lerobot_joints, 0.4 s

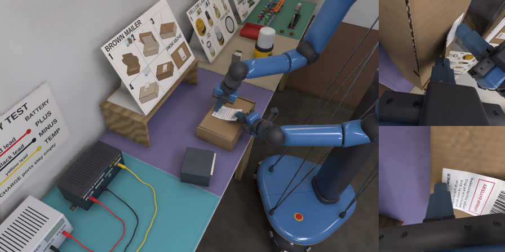R joints -17 9 88 -10 -83 -54, 535 -118 84, 28 -10 -96, -91 31 -29, 0. L joints -16 -6 83 72 -49 16, 451 -55 93, 37 -85 -38, 36 -24 90, 0. Torso joints 786. Base. Camera 748 793 1012, -7 -66 -75, -100 9 1
{"right_j1.pos": -16.9, "right_j2.pos": 8.8, "right_j3.pos": 87.9, "right_j4.pos": -10.0, "right_j5.pos": -82.8, "right_j6.pos": -54.4, "right_grip.pos": 0, "left_j1.pos": -15.9, "left_j2.pos": -6.0, "left_j3.pos": 83.0, "left_j4.pos": 71.5, "left_j5.pos": -48.8, "left_j6.pos": 15.8, "left_grip.pos": 0, "t1.pos": 786.3, "forward.pos": 0.0, "left.pos": 0.0, "turn_left.pos": 0.0}

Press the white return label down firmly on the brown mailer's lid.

{"right_j1.pos": -16.7, "right_j2.pos": 8.6, "right_j3.pos": 87.4, "right_j4.pos": -9.9, "right_j5.pos": -82.3, "right_j6.pos": -54.5, "right_grip.pos": 1, "left_j1.pos": -15.9, "left_j2.pos": -6.1, "left_j3.pos": 83.2, "left_j4.pos": 71.2, "left_j5.pos": -49.0, "left_j6.pos": 16.1, "left_grip.pos": 15, "t1.pos": 785.8, "forward.pos": -0.1, "left.pos": 0.0, "turn_left.pos": 0.0}
